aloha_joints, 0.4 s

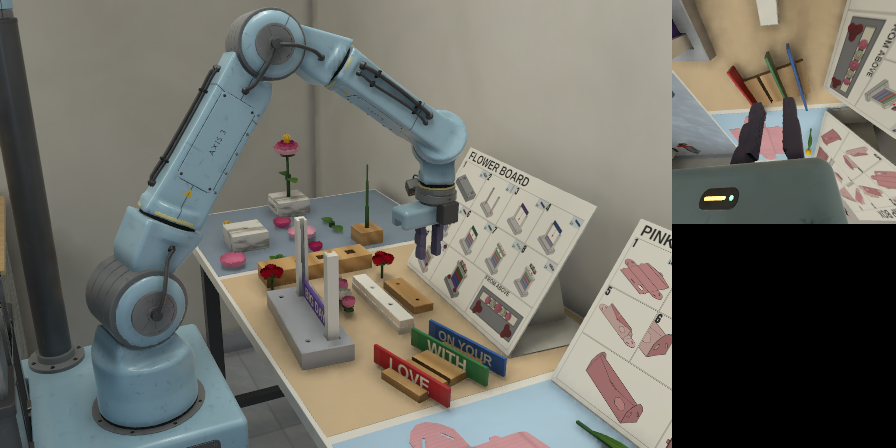R joints -14 29 -18 99 -6 63 58, 565 13 188, 0 0 -100, 99 12 0, 22. Torso joints 455. Base. Camera -44 -934 663, 38 85 -36, 91 -41 -1
[-0.248, 0.509, -0.310, 1.733, -0.112, 1.093, 1.019, 0.31, 0.455, 0.000, 0.000, 0.000]

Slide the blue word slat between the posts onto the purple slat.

[-0.051, 0.632, -0.275, 1.583, -0.108, 1.114, 0.762, 0.31, 0.455, 0.000, 0.000, 0.000]
